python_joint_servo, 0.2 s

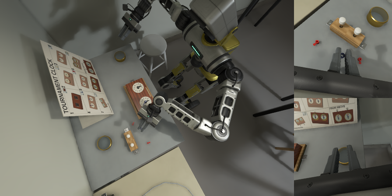R joints 112 88 -89 134 -108 62 42, 444 -297 953, 81 15 -57, 18 -98 0, 19. L joints 88 43 -83 104 -135 91 82, 572 236 858, 64 30 -71, 42 -91 -1, 11. Torso joints 224. Base. Camera 595 317 1578, -17 -29 -94, -89 45 2
right.servo_j([1.948, 1.541, -1.550, 2.332, -1.879, 1.077, 0.726])
right.gripper.move(0.019)
left.servo_j([1.544, 0.757, -1.445, 1.812, -2.348, 1.594, 1.431])
left.gripper.move(0.011)
torso.move(0.224)
base.move(0.000, 0.000, 0.000)

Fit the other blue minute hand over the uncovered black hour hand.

left.servo_j([1.570, 0.845, -1.393, 1.876, -2.249, 1.438, 1.192])
left.gripper.move(0.007)
